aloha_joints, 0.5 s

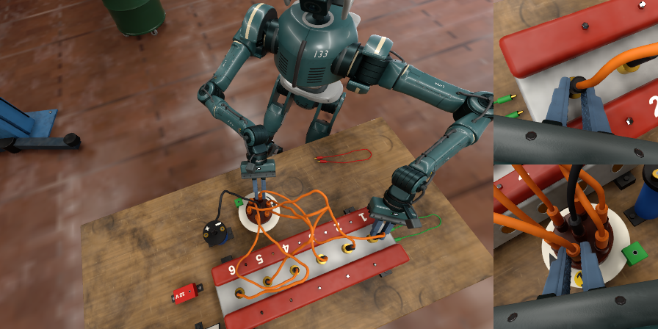R joints 70 10 -69 87 43 -70 40, 576 84 951, 58 39 -72, 54 -84 -2, 13. L joints 116 82 -121 106 68 -58 47, 505 464 942, 55 15 -82, 26 -96 1, 15. Torso joints 347. Base. Camera 784 215 1711, -34 -27 -90, -51 86 -7
[2.030, 1.425, -2.110, 1.847, 1.190, -1.018, 0.812, 0.14, 1.226, 0.173, -1.199, 1.520, 0.742, -1.221, 0.693, 0.12, 0.347, 0.000, 0.000, 0.000]

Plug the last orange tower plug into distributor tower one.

[2.011, 1.404, -2.170, 1.825, 1.179, -0.954, 0.836, 0.00, 1.226, 0.165, -1.202, 1.500, 0.748, -1.217, 0.686, 0.00, 0.346, 0.000, 0.000, 0.000]
